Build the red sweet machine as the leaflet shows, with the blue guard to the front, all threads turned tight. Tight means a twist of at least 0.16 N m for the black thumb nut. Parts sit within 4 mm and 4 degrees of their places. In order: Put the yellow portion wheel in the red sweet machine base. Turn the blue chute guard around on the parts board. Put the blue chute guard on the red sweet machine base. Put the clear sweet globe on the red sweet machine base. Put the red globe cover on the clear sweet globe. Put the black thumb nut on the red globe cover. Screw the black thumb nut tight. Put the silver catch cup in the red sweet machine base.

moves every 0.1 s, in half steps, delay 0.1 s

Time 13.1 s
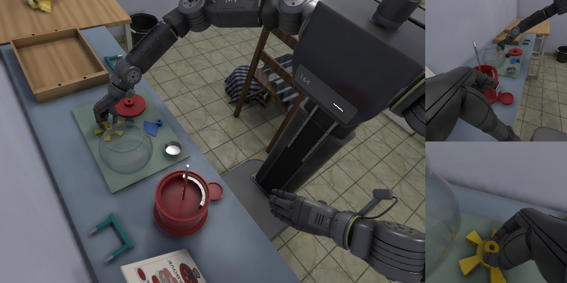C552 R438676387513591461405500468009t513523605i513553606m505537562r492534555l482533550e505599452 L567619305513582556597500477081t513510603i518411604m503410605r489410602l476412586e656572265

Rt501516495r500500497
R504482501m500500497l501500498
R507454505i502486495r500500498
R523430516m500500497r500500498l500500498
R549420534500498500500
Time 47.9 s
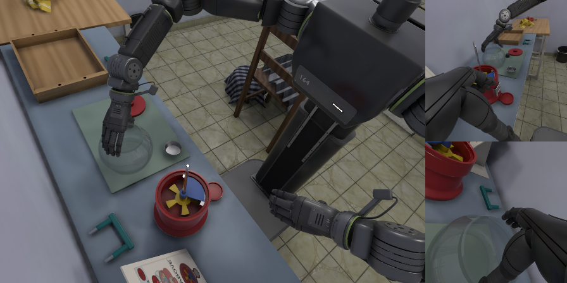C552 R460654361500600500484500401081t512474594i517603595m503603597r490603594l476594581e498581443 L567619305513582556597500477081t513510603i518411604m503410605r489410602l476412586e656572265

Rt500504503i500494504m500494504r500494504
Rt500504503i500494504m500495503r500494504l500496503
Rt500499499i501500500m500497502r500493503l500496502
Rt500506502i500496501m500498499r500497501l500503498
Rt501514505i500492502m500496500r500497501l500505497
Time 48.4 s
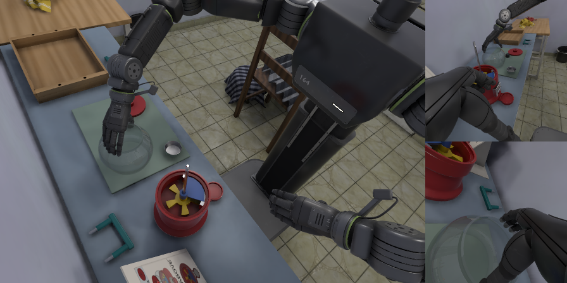C552 R460653361500600500484500401081t512477597i518599599m503598601r490595600l477586587e498581443 L567619305513582556597500477081t513510603i518411604m503410605r489410602l476412586e656572265

Rt501521508i499489504m500494501
Rt500517506m500493502r500496501
R502484500m500492502r500495502
R504458497t500516505
R512426490t499516505r501496501
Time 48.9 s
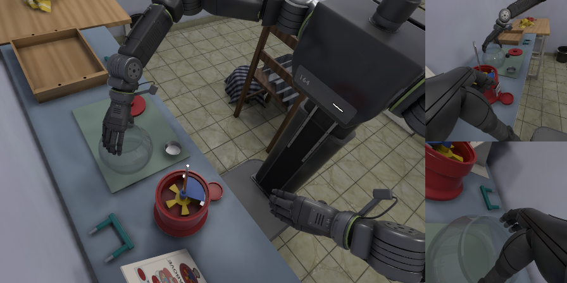C552 R460653361500600500484500401081t513480598i518598599m503598601r489594600l476591584e498581443 L567619305513582556597500477081t513510603i518411604m503410605r489410602l476412586e656572265

R527402479e499452508
R539388469e500442502
R547382459500500498500t497516505
R553380454
R555380454
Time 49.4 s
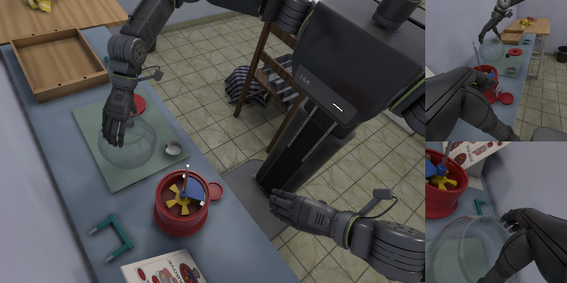C552 R465634357500600500483500401081t513480599i518598599m503597601r489594600l476591584e498572445 L567619305513582556597500477081t513510603i518411604m503410605r489410602l476412586e656572265

R555380454
R555380454t497515505m501493502e499450474
R555380454500500498500e500446467
R555380454e501444463
R555380454e505442462
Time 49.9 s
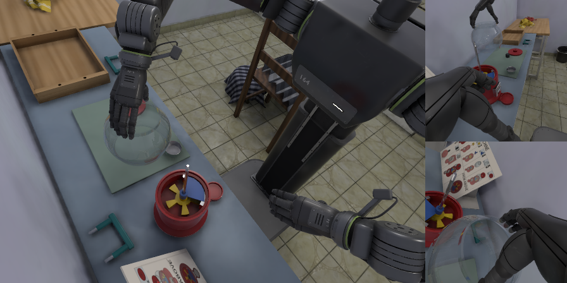C552 R476609346501600500483500401081t512480598i518598599m503597601r489594600l476591584e498561441 L567619305513582556597500477081t513510603i518411604m503410605r489410602l476412586e656572265

R555380454t499515505e507442458
R556388451500498498500e508446454
R562398448e509448448
R570424439e510454441
R583460428498500498500t499514504e510460433
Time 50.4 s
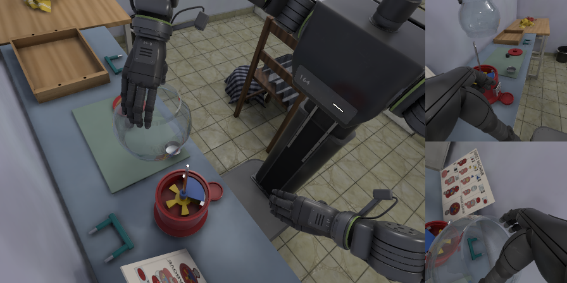C552 R488585336502600500484500401081t512480598i518597599m503597601r489594600l476591584e499549433 L567619305513582556597500477081t513510603i518411604m503410605r489410602l476412586e656572265

R588496423e510472429
R583524428e508484431
R563552446t499512504i498489504m501492502r501495502e500502445
R537582471e494518467
R517606491
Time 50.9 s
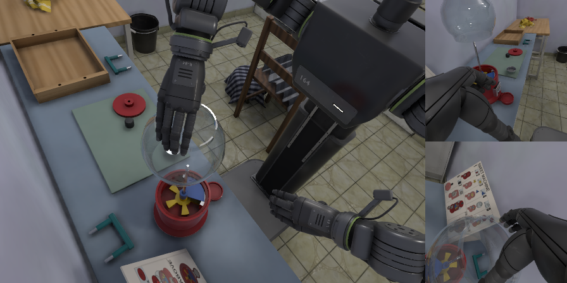C552 R504584320503600500484500401081t513481599i518598599m503598601r489595600l476591584e501543419 L567619304513582556597500477081t513510603i518411604m503410605r489410602l476412586e656572265

R504618501t498512504r501494502
R501620504
R501618504
R503604504e489542486
R503586504e492534489
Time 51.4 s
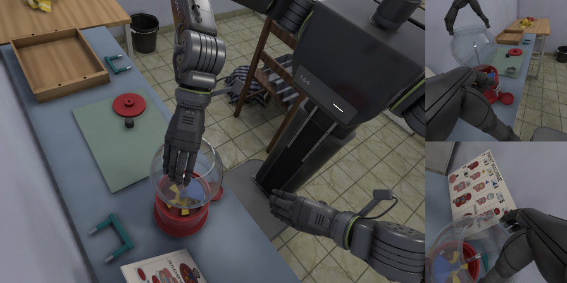C552 R506608319503600499484500401081t513480598i517598599m503597601r490594600l476591584e498552416 L567619305513582556597500477081t513510603i518411604m503410605r489410602l476412586e656572265

R503560506e496524489
Rt497512504r502494502
R503510504
hold
hold
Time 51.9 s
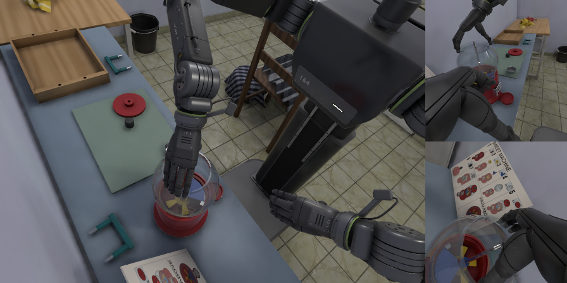C552 R506621319503600499484500401081t513480598i517597599m503597601r490594600l476591584e497557414 L567619305513582556597500477081t513510603i518411604m503410605r489410602l476412586e657572265

R500498502t496511503m501493501r501494502
hold
R501504504500500502500
R501510504501500504500
R503514504
R503516504
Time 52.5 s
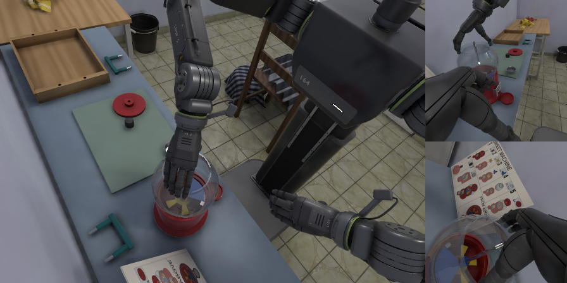C552 R506622319502600499484500401081t512480598i517598599m503597601r490594600l476591584e497557414 L567619305513582556597500477081t513510603i518411604m503410605r489410602l476412586e656572265

R503516504
R501516504
R501510504
R500504502
hold
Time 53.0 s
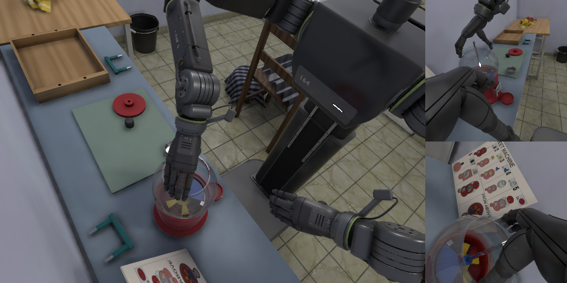C552 R506625319501600500484500401081t512480598i517598599m503597601r490594600l476591584e497559413 L567619305513582556597500477081t513510603i518411604m503410605r489410602l476412586e656572265

hold
hold
R501498504500500500500
hold
Rt498510504m501492502r502492502
R501500504
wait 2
Rt499507503i499495502m500497501r501497501
Rt500501500i500501500m500501500r500501500
Rt500499499i500501499m500501499r500501499l500501499
Rt498499499i500501499m500502499r500502499l500502498
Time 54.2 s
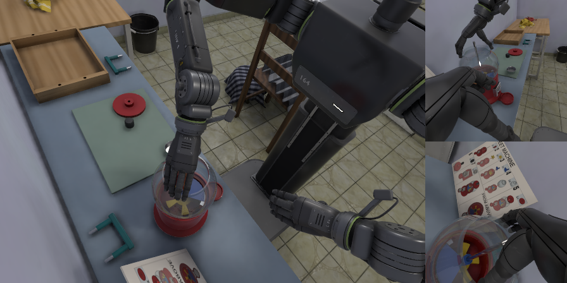C552 R506626319501600500484500401081t513479598i518599599m503598601r490595600l476591584e497559413 L567619305513582556597501477081t513510603i518411604m503410605r489410602l476412586e656572265

Rt498498498i500501498m500502498r500502499l500503498
Rt499497498i500503498m500502498r500503498l500505496
Rt499492493i500510493m500508493r500511492l500509493
Rt501492491i500510493m500510492r500514489l497513486
Rt501495494m500509493
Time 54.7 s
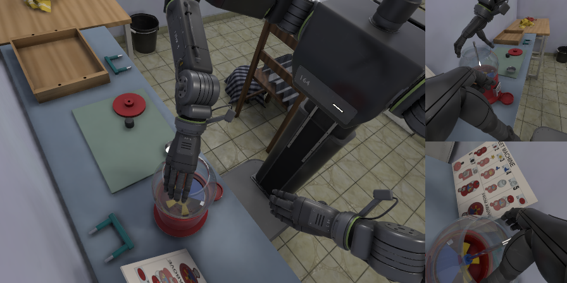C552 R506626319501600500484500401081t511472593i518605594m503604596r490602595l477596580e497559413 L567619305513582556597500477081t513510603i518411604m503410605r489410602l476412586e656572265

Rr500506495l498507492
hold
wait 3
R501496504
hold
R500474502
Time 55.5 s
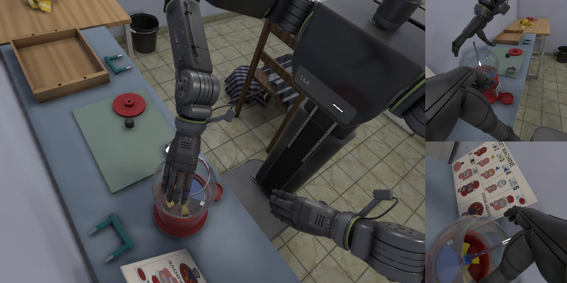C552 R506626319501600500484500401081t513469588i518610590m503610591r490611588l474604571e497559413 L567619305513582556597500477081t513510603i518411604m503410605r489410602l476412586e656572265

R500434502
R497408509e509456515
R492408522
R478438547
R459484578
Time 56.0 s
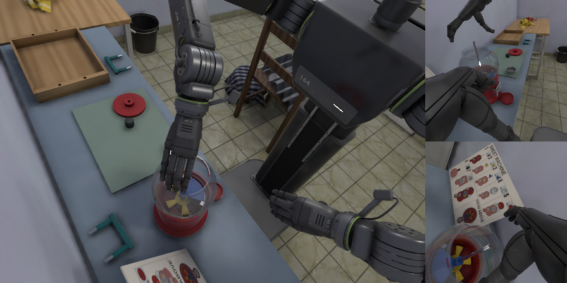C552 R505612321501600500484500401081t513469588i518610590m503611591r490611588l474604571e498553416 L567619304513582556597501477081t513510603i518411604m503410605r489410602l476412586e656572265

R445520603e495526598
R437540615e501532606
R436546619
R436548619
R438548619
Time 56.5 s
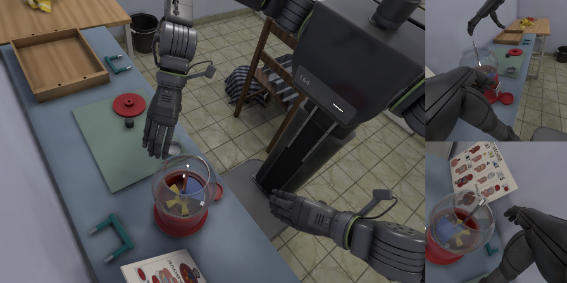C552 R493616342501600499484499401081t512469588i518610590m503611591r490611588l474604571e498557437 L567619305513582556597500477081t513510603i518411604m503410605r489410602l476412586e656572265

R438548617
R436548617e530538588
R436548617e533536579
R438550617e536532575
R438550617e533530561
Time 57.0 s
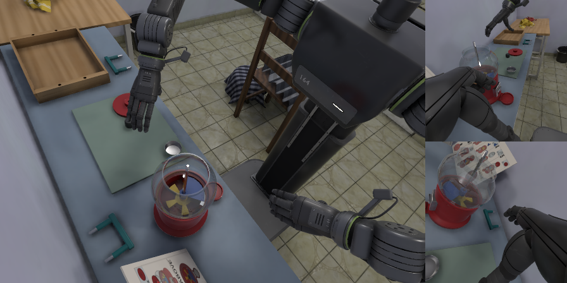C552 R479627367501600499484499401081t513469588i518610590m503611591r490611588l474604571e503567458 L567619305513582556597500477081t513510603i518411604m503410605r489410602l476412586e656572265

R437554615500500502500
R439558613
R441566610
R442570608
R444574606
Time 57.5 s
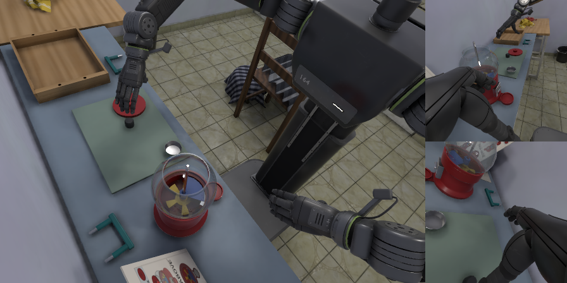C552 R465640391501600499484499401081t513469588i518610590m503611591r490611588l474604571e510573470 L567619305513582556597500477081t513510603i518411604m503410605r489410602l476412586e656572265

R444576606
R444576604
R445576603
R455574587
R468572561e481524471
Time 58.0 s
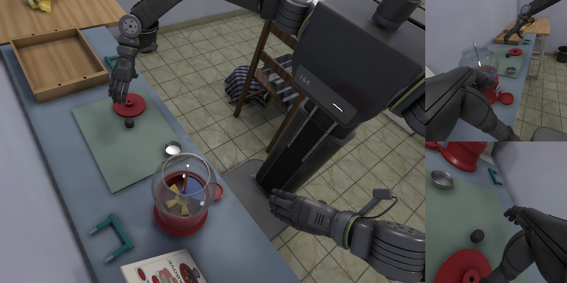C552 R453656413501600499484499401081t513469588i518610590m503611591r490611588l474604571e511578471 L567619305513582556597500477081t513510603i518411604m503410605r489410602l476412586e656572265

R484558533
R492534514
hold
R502502502
hold
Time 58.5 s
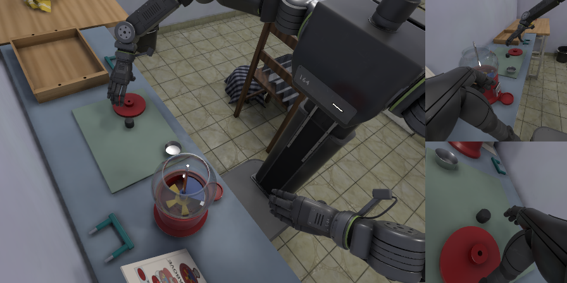C552 R450665419501600499484499401081t513469588i518610590m503611591r490611588l474604571e508582466 L567619305513582556597500477081t513510603i518411604m503410605r489410602l476412586e656572265

hold
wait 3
R504496497
hold
hold
hold
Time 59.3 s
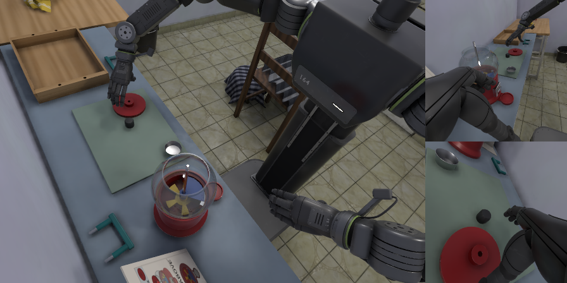C552 R450665419501600499484499401081t513469588i518610590m503611591r490611588l474604571e508582467 L567619305513582556597500477081t513510603i518411604m503410605r489410602l476412586e656572265

hold
Rt500502503i500497503m500499501r500499501
Rt502507508i501492508m501494506r499483507l500496504
Rt501514511i502485511m501487510r500443503l503469517
Rt501517511i502483511m502483512r501430481l506438506
Rt501514507i501489506m501486508r502445460l507435477
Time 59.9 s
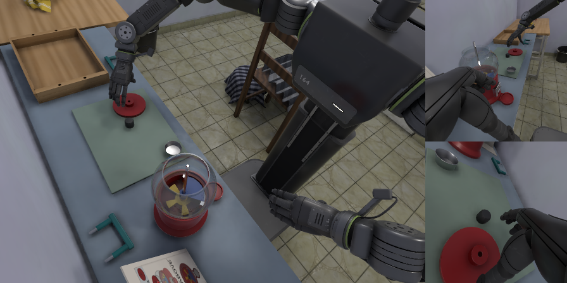C552 R450665419501600499484499401081t514478597i519599599m504602598r489572596l476586585e508582467 L567619305513582556597500477081t513510603i518411604m503410605r489410602l476412586e656572265

Rt501508504i500492504m501491505r502477465l505460465
Rt499504502i500496502r501495483l502490474
Rm500498501l500499489
R502502500t498504501i500498501m500496500r500500498l500501495
R502518500t499509501i500492501m500491500r500500499
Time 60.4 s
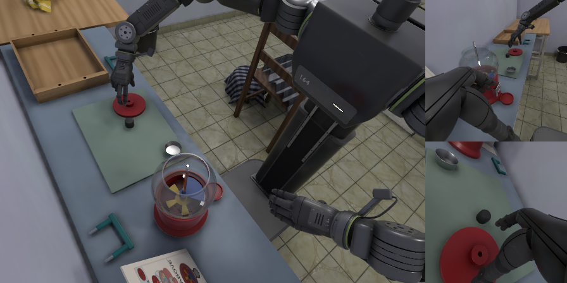C552 R450665419501600499484499401081t513489603i520588605m505590605r491534557l482533552e508582467 L567619305513582556597500477081t513510603i518411604m503410605r489410602l476412586e656572265

R502538500t500513501i500488501m500488500
R502546500500500502500i500489500m500488500e495536485
R502546502i500491499m500490500
R502538502t500503499i500497500m500495500
R502530502t500503498i500498500m500497500
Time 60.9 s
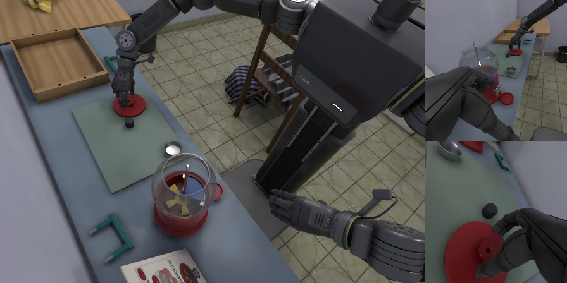C552 R450673419500600499484499401057t513504606i520573605m505574605r491534556l482533550e508587464 L567619305513582556597500477081t513510603i518411604m503410605r489410602l476412586e656572265

R502518500t500501500i500496500m500496500r500500499
Ri500499500m500499500r500499500
Rt500504500i500499500m500498500
Rt500513499i500496500m500495499r500500498l501500498
Rt500501500i500501500m500501500r500501500l501500500
